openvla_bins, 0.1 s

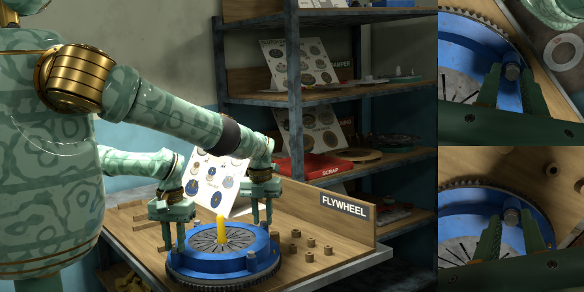R 124 210 1262, 7 98 18, 94 0 -35, 26. L -112 253 1126, 7 98 19, -94 0 35, 26. Base. Camera 577, -7 -98 -19

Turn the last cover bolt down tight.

128 128 128 128 127 128 60 128 128 128 128 127 128 60 128 128 128
